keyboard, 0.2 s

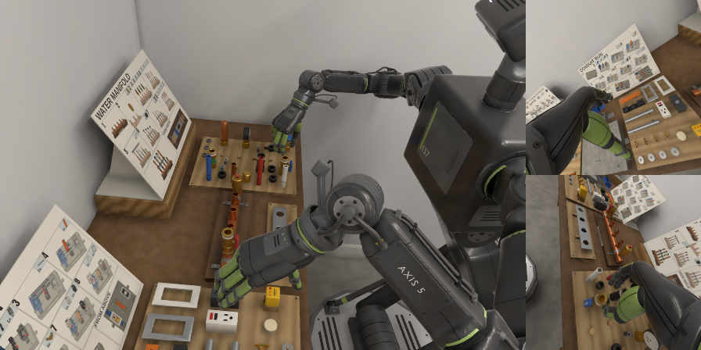R 134 721 1017, -1 100 0, -66 0 -75, 39, tips 15 19 124, 24 74 126, 7 74 126, -10 40 66, -22 39 59. L 37 522 356, 0 100 0, 100 0 8, 96, tips 15 12 123, 21 -106 124, 4 -106 125, -13 -107 122, -28 -104 102. Base. Camera 1635, 5 64 77, 100 -8 0

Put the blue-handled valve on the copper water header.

R> f7 w1 x1
